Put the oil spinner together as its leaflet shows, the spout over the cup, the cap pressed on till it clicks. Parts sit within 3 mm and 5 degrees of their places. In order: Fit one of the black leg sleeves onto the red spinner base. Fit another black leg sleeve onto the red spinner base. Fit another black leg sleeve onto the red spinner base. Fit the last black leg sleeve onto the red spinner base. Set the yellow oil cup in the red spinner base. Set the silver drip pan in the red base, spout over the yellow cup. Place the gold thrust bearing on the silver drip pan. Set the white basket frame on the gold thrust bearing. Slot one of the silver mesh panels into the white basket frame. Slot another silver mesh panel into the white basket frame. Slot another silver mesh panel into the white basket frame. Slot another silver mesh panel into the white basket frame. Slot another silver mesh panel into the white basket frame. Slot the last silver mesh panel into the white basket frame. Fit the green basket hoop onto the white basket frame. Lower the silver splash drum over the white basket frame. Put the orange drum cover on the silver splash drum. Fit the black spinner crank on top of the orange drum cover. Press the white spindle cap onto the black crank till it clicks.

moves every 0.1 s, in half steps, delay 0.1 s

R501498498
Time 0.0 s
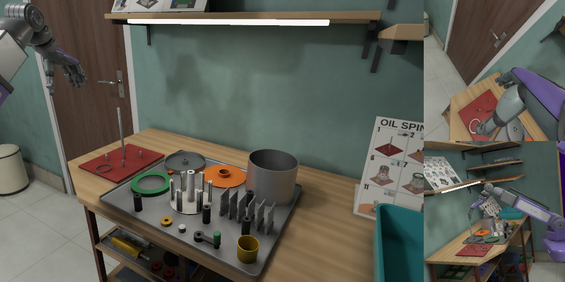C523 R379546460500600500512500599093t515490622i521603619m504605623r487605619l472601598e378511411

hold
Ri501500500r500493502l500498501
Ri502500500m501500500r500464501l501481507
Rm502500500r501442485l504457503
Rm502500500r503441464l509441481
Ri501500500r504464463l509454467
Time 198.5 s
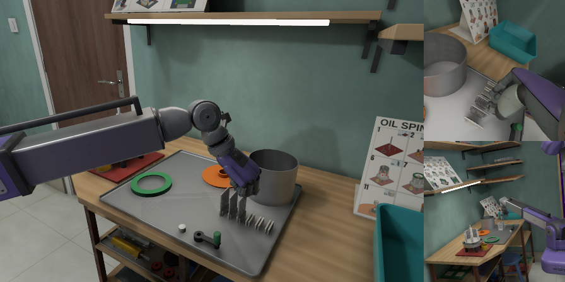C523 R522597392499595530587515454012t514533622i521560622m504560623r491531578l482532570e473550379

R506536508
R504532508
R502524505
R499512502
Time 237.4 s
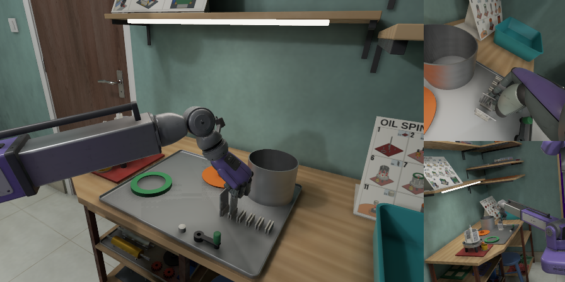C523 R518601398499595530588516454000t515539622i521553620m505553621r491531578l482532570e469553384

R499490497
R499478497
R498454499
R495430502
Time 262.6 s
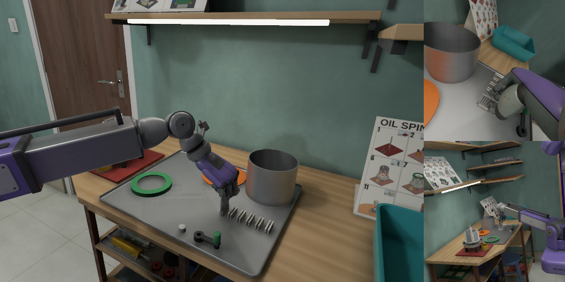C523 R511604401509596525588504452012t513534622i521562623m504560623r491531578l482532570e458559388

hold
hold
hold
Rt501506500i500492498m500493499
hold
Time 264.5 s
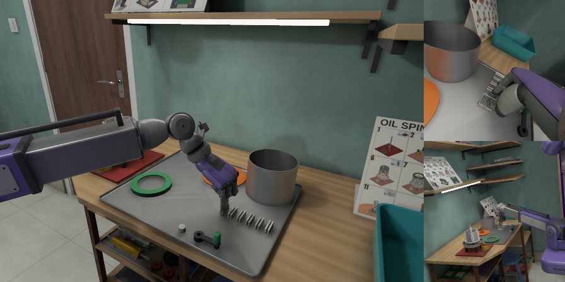C523 R511603401509596525588504452000t514539622i521552620m504553621r491531578l482532570e458558388

R498478499
R500484500
hold
hold
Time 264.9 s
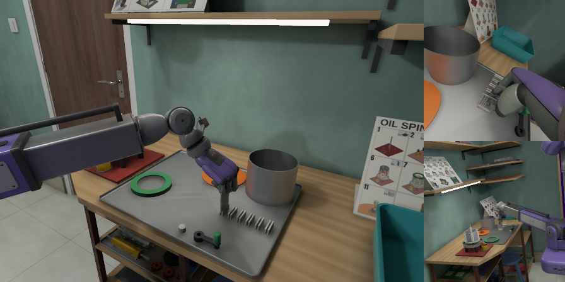C523 R511600401509596525588504452000t514539622i521552620m504553621r491531578l482532570e458556388

hold
R499490497
R499480497
R497460497500502500500
R495446496500506500500
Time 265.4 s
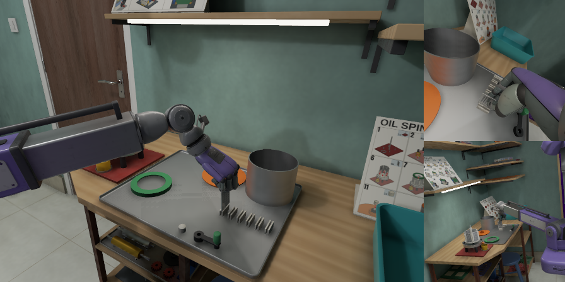C523 R511596401509596525587504451000t514539622i521552620m504553621r491531578l482532570e458553388

R493436491501516498500
R491436484500526500500
R487440478500534500500
R483446475500538500500
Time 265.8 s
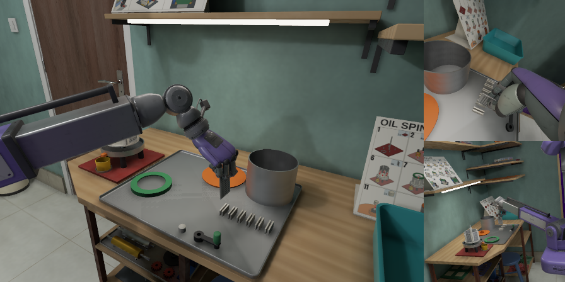C523 R510585398513596523579504439000t514539622i521552620m504553621r491531578l482532570e457542390

R482452474500540500500
R482452474500542500500
R480450472502542501500
R481446470501542503500
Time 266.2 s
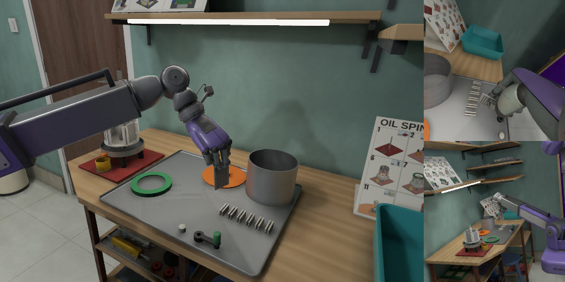C523 R506575393520596519559504419000t514539622i521552620m504553621r491531578l482532570e456534393

R480442467501542503500
R480440467500542500500
R479440469500542500500
R480440472500542500500
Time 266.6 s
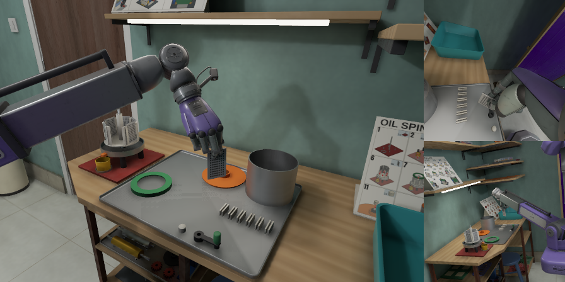C523 R503564386524596514534505406000t514539622i521552620m504553621r491531578l482532570e457524394

R482444472502540501500
R484450473502536501500
R488464479499526502500
R491478488499518502500
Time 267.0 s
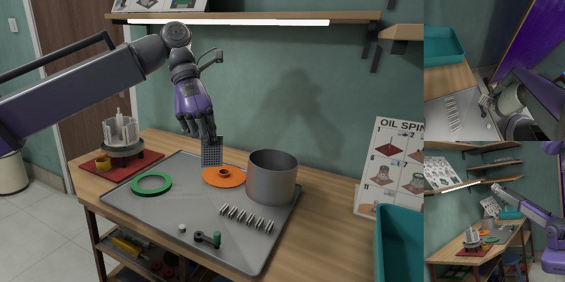C523 R500554381527596509511506401000t514539622i521552620m504553621r491531578l482532570e459515394

R496490494
hold
hold
hold
B500502500
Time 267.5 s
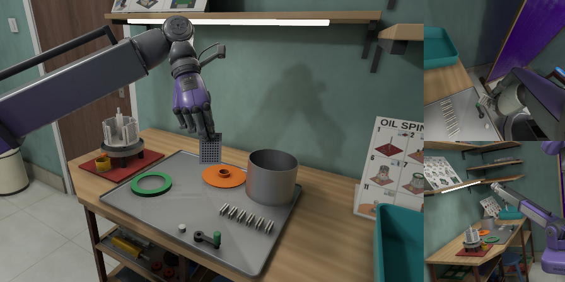C523 R499553381527596508507506400000t514539622i521552620m504553621r491531578l482532570e460514394

B501508500
B503517500
B504526500
B505535501
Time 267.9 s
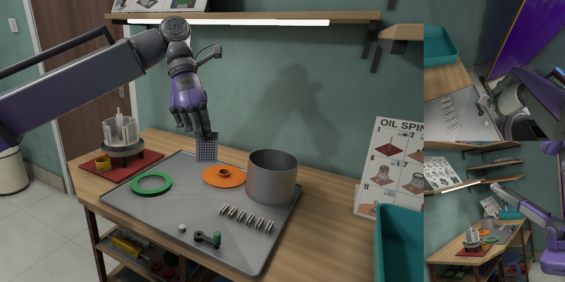C523 R494553386526596508507506400000t514539622i521552620m504553621r491531578l482532570e455514399

B506543501
B508550501
B509556501
B509561501
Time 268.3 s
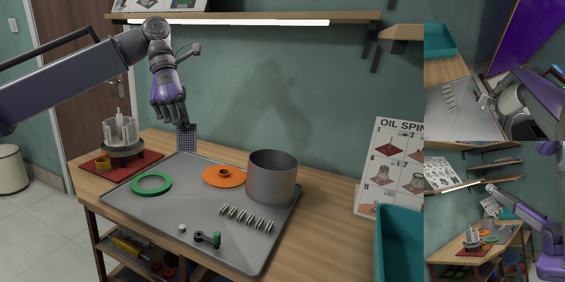C523 R478554402526596508507506400000t514539622i521552620m504553621r491531578l482532570e441514413

B509566501
B510570501
B511572501
B511573501
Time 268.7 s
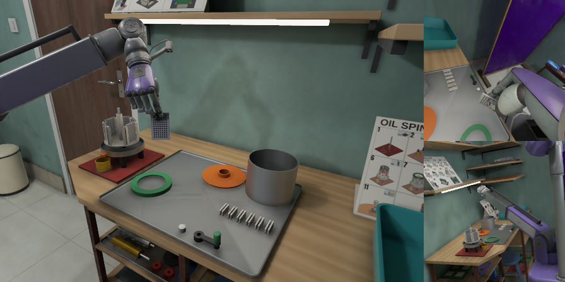C523 R457553423526596508507506400000t514539622i521552620m504553621r491531578l482532570e420514433

B511572501
B510571501
B510568501
B510565501
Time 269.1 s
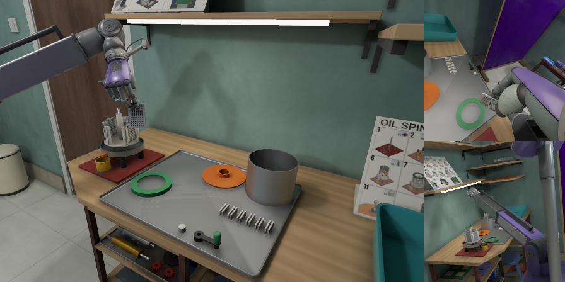C523 R435553444526596508508506400000t514539622i521552620m504553621r491531578l482532570e398514454

B509559501
B508552501
B507547501
B506539501
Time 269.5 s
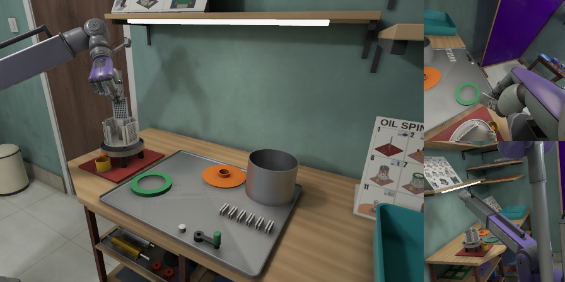C523 R420553460526596508508506401000t514539622i521552620m504553621r491531578l482532570e382514471

B504530501
B503521500
B502512500
R501500496
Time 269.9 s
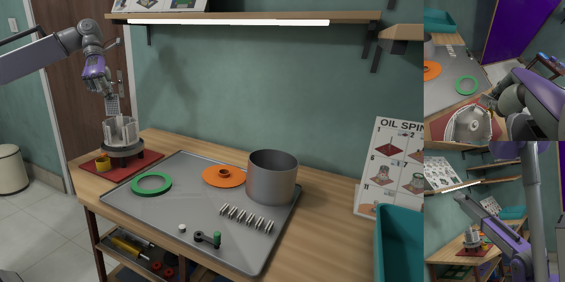C523 R414553465527596508508506401000t514539622i521552620m504553621r491531578l482532570e375514478

hold
hold
R501504496
R502512494
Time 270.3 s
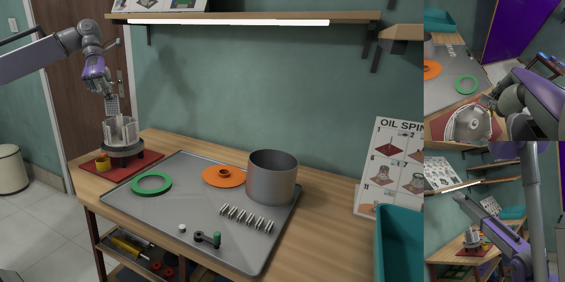C523 R414554465526596508508506401000t514539622i521552620m504553621r491531578l482532570e374515478

R505526491500502500500
R506532489
R506528489500502500500
R505520491
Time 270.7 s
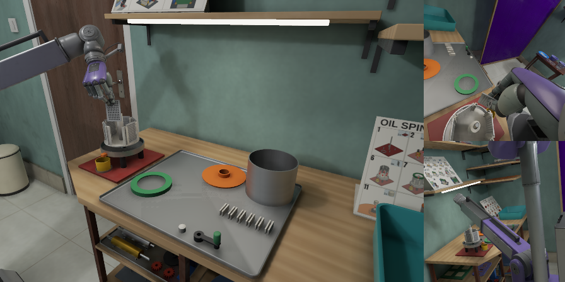C523 R416559463526596508507506400000t514539622i521552620m504553621r491531578l482532570e376520476

hold
R501504498
hold
R498498499
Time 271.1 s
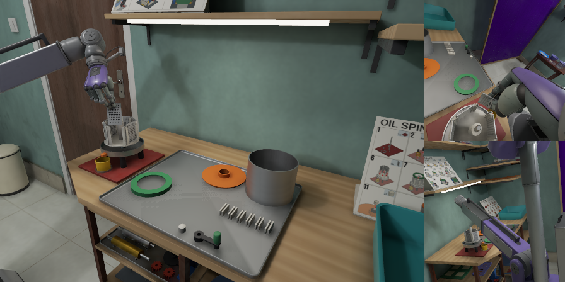C523 R416561462526596508507506400000t514539622i521552620m504553621r491531578l482532570e376521476

hold
hold
R498500499504500499500
R496502499508500501500
R496502499510500501500
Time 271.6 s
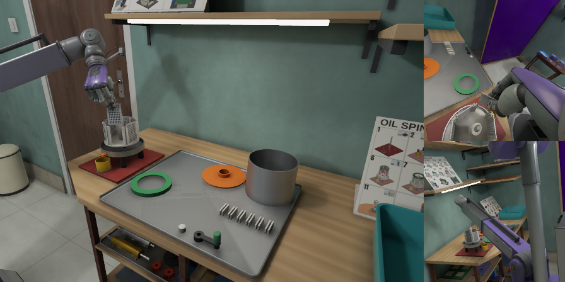C523 R416561463526596509507508401000t514539622i521552620m504553621r491531578l482532570e376521475

R496500499508500501500
hold
hold
hold
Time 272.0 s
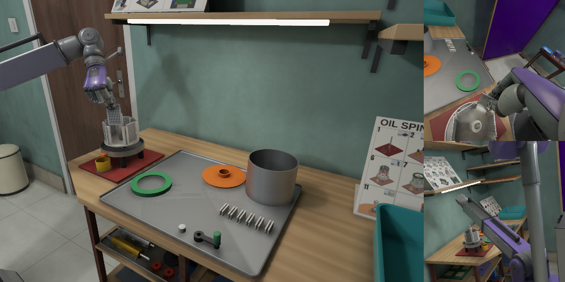C523 R416561463526596514507512401000t514539622i521552620m504553621r491531578l482532570e376520474

R501500498502502501500
R499504497
R499508497
R498508499
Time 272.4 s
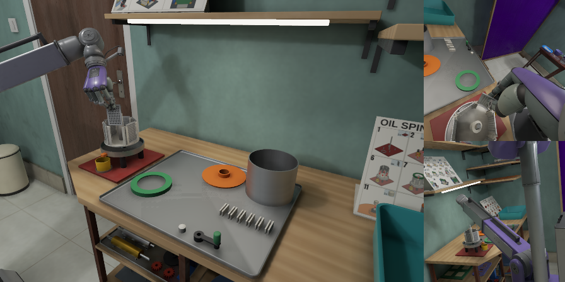C523 R416563463526596514506513401000t514539622i521552620m504553621r491531578l482532570e376521473

R500506500
R500506500
R498504499
R498504499
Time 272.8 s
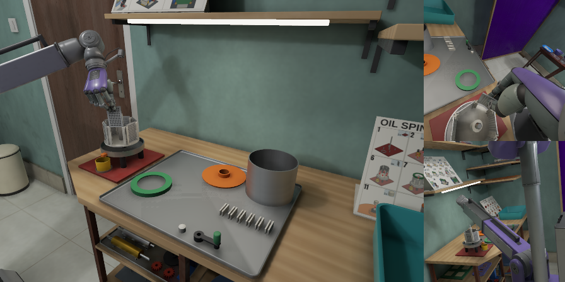C523 R416564463526596514506513401000t514538622i521552620m504553621r491531578l482532570e376522473

hold
R498498499
hold
hold
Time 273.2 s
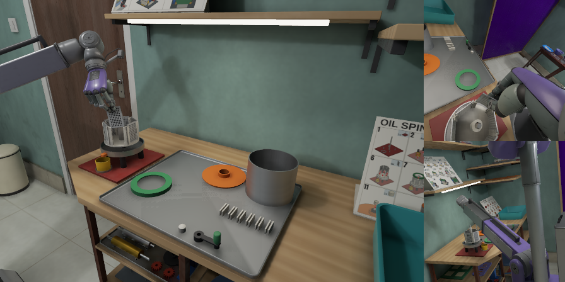C523 R415564463526596514506513401000t514538622i521551620m504553621r491531578l482532570e376522473

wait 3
R500498500
R500494500
R501488498501498503500
R505486498502496511500
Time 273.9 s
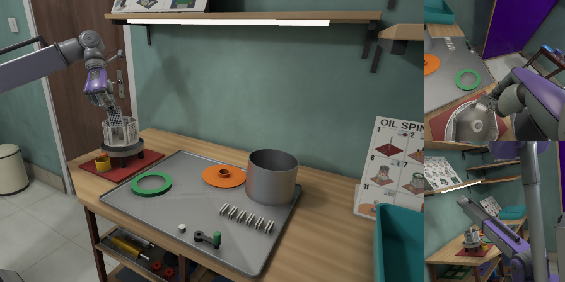C523 R416563463526596514506513401000t514538622i521551620m504553621r491531578l482532570e376521473

R510490497502494518500
R509494499501494515500
hold
hold
